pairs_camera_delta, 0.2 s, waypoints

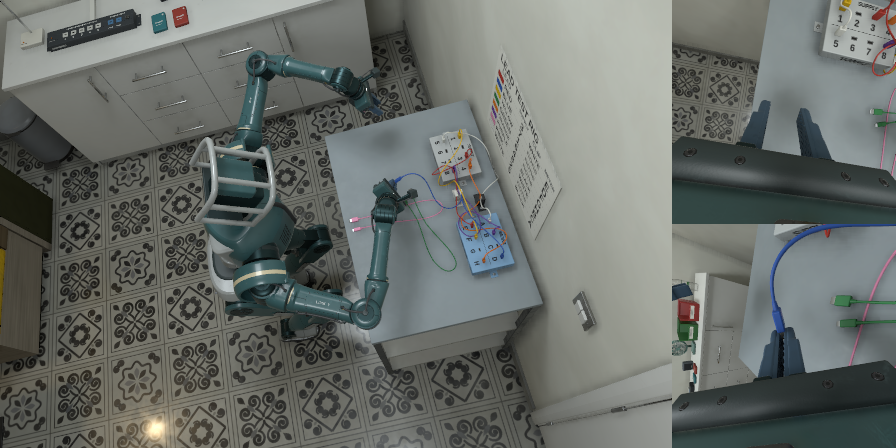R 188 -132 1770, 19 -50 84, 64 72 28, 3. L 143 -400 1820, 60 25 76, 16 89 -42, 34. Base. Camera 1699, -16 -38 -91

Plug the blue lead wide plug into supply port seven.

R: position x=+4 y=+7 z=-12 rotation rx=+6.2 ry=+6.8 rz=-10.5 grip=-3 | L: position x=-3 y=+48 z=-21 rotation rx=+0.0 ry=+5.0 rz=+1.5 | base forward=+0 left=+0 turn_left=+0.0
